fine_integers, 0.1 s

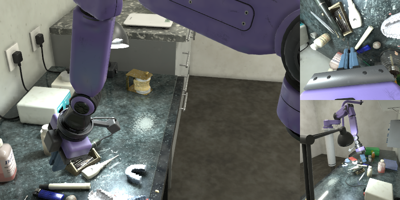R 568 138 65, 44 13 -89, -89 21 -41, 6. Camera 7 426 583, 59 -62 -51, -72 -69 0
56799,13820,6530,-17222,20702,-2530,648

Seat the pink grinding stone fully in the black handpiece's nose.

57694,15269,5621,-19399,18383,-2405,43
